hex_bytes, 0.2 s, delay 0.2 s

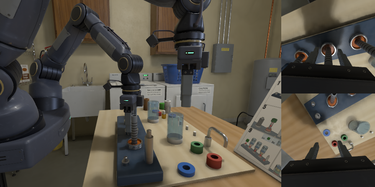R 112 77 359, 0 100 0, 23 0 97, 57. L -35 210 517, 0 100 0, 22 0 98, 58. Base. Camera 280, 0 17 99, 100 0 0

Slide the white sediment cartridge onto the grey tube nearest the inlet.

8008008008008008007B37FF8006F380080080079D800800800
